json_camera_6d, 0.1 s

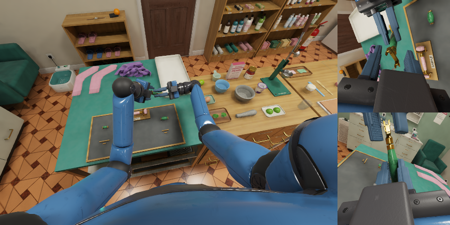R -71 -106 759, -97 19 -12, -19 -98 -1, 17. L -98 -99 694, 27 -6 96, -32 94 15, 45. Base. Camera 839, 0 -55 -83
{"right": {"position": [-0.071, -0.106, 0.759], "rotation": [0.124, -0.012, -0.992, -0.191, -0.981, -0.012], "gripper": 0.017}, "left": {"position": [-0.098, -0.099, 0.694], "rotation": [0.909, 0.348, -0.231, -0.321, 0.936, 0.148], "gripper": 0.045}, "base": [0.000, 0.000, 0.000]}

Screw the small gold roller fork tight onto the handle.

{"right": {"position": [-0.071, -0.106, 0.759], "rotation": [0.124, -0.012, -0.992, -0.191, -0.982, -0.012], "gripper": 0.000}, "left": {"position": [-0.097, -0.099, 0.695], "rotation": [0.954, -0.125, -0.271, 0.137, 0.990, 0.026], "gripper": 0.045}, "base": [0.000, 0.000, 0.000]}
